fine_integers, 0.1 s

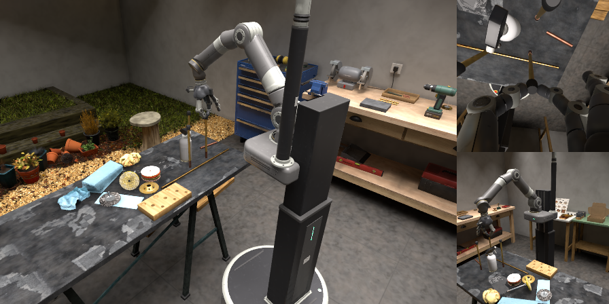R 636 14 289, -11 -9 -99, 38 -92 4, 15, tips 0 -22 174, 30 95 176, 0 17 176, -30 94 176. Base. Camera -718 991 1024, 66 -56 -51, -64 -77 3
63575,1384,28911,30086,5890,-1900,1493,0,-2151,17433,3034,9481,17649,0,1672,17649,-3034,9401,17593,0,0,0

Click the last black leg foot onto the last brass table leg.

63574,1395,28794,30102,5894,-1907,18,0,459,16227,3034,9469,17658,0,-2396,15325,-3034,9411,17584,14,0,2
